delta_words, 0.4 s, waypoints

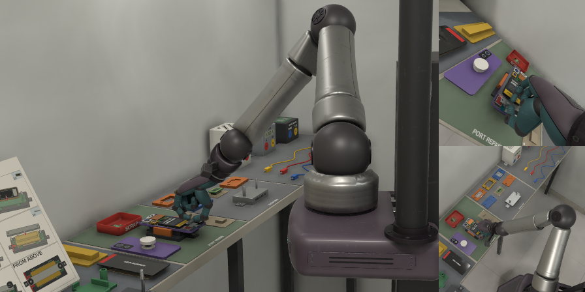R -94 600 1668, -4 100 3, -90 -5 44, 1, tips 18 34 107, 19 56 108, 7 45 63, -10 43 56, -22 42 51. Camera 638, -1 24 97, 100 4 0

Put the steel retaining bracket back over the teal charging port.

R right 1 down 6 away 2 cw 7 tipright 1 close 1t501505498i501496498m500500500r500500500l500500500
